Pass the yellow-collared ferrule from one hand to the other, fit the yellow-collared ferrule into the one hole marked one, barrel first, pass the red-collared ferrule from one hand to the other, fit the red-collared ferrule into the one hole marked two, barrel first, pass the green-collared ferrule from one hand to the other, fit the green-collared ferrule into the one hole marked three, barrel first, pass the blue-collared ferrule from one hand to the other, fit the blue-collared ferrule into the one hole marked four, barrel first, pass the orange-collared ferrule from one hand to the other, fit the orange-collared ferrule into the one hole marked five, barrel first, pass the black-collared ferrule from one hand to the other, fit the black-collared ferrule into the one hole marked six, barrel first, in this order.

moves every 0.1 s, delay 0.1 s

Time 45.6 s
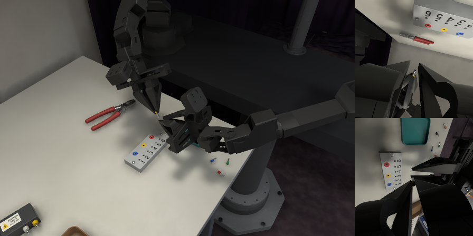C546 R487627379532583454588456481005 L493625368419516556443501418016

R481508474508493517500 L535471474489500493511
R483518470510492519500 L535485478486502488500
R484518468510491520500 L534494483485503486500
R485517466510491520500 L533495487485504486500
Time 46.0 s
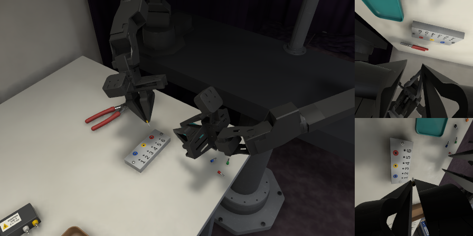C546 R481632371519592466596475484005 L504626361423535554443501418027

R485517467510491519500 L532495488484504486500
R486519469510492517500 L531495487484504486500
R489520476508494513500 L531495486484504485500
R493520485505496508500 L531495485484505485500
